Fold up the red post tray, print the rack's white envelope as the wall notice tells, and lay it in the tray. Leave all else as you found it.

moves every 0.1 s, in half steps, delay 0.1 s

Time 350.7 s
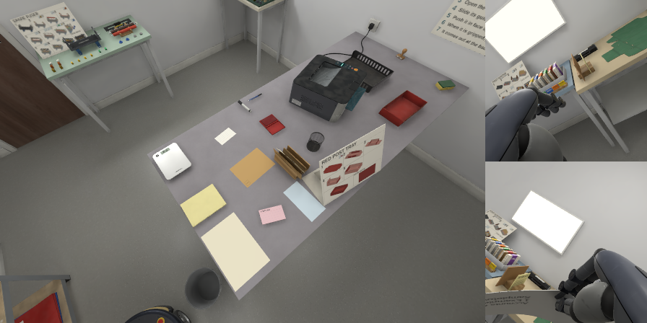C561 R428674021565571474563430466000t514540625i522551626m504551626r488547622l473548610e348729042 L479700093517594469434534567096t515513623i521394624m504394626r488393622l472396602e428730156

B567505578
B570505578
R501498504 B571505579
B571506580
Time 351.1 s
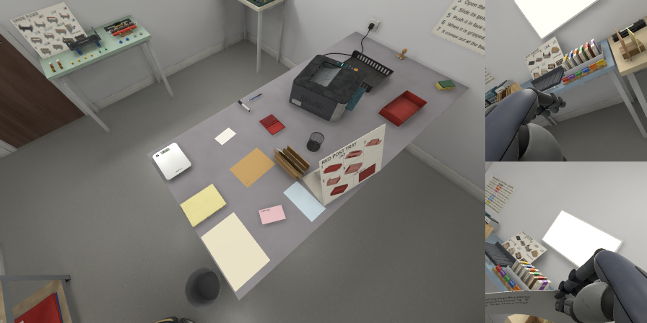C561 R483674031570571492570430484000t513540625i522551626m504551626r488547622l473548610e407729030 L513700115524594474418534546096t515513623i521394624m504394626r488393622l472396602e449730163

B571506580
B570505578
B568505576
B565505575
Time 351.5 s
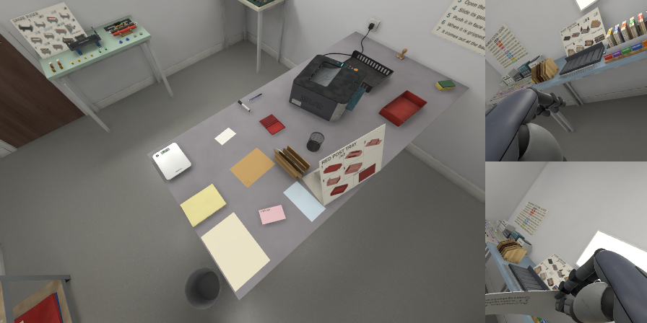C561 R530674054569572509572430501000t513540625i522551626m504551626r488547622l473548610e456729034 L539700142530594481409534525096t515513623i521394624m504394626r488393622l472396602e464730173

B563505571
B560504566
B555504561
R498500498 B550504557
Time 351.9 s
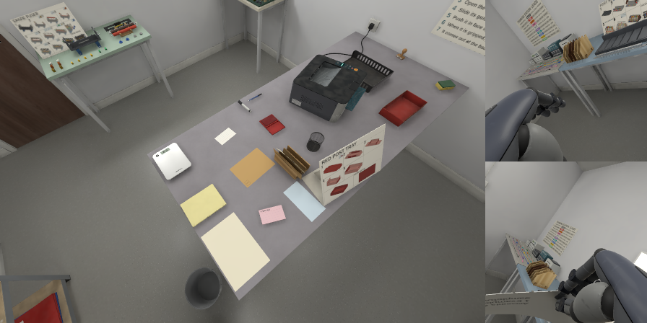C561 R566674083565572524570430517000t513540625i522551626m504551626r488547622l473548610e496729046 L555700171533594488406534504096t515513623i521394624m504394626r488393622l472396602e475730184

B546503551
B540503543
R498498498 L500498498 B534502537
B528502529
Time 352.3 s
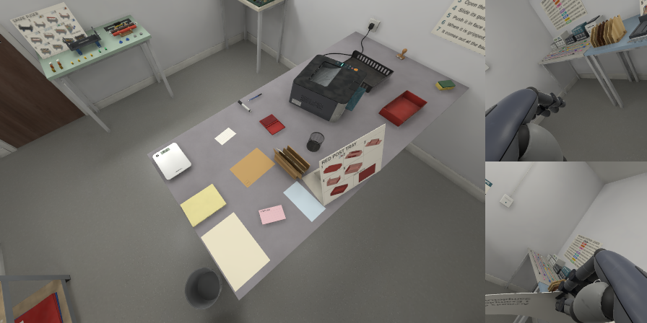C561 R586675108561572534566430528000t513540625i522551626m504551626r488547622l473548610e522729060 L562700193535594494407534489096t515513623i521394624m504394626r488393622l472396602e481730193

B522502522
B515501514
R497498495 L497498497 B508501506
R497498495
